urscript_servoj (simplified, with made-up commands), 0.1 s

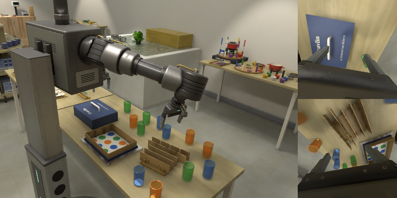R joints 58 72 -76 115 -69 -6 53, 388 -404 1024, 3 24 -97, -97 26 3, 110. L joints 90 37 -123 108 -58 -9 -122, 460 282 995, 0 0 -100, 98 -18 0, 110. Torso joints 934. Base. Camera -519 -1025 1654, 69 59 -41, 67 -74 4
right: servoj([1.0154, 1.2610, -1.3191, 2.0086, -1.1999, -0.0984, 0.9296])
right: rq_move(0)
left: servoj([1.5770, 0.6456, -2.1443, 1.8872, -1.0209, -0.1644, -2.1251])
left: rq_move(0)
set_torso([0.934])
set_base([0.000, 0.000, 0.0000])

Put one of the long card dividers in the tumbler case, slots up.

right: servoj([1.0935, 1.1728, -1.4647, 2.0125, -1.2421, -0.2158, 0.8549])
left: servoj([1.5767, 0.6454, -2.1444, 1.8864, -1.0206, -0.1638, -2.1257])
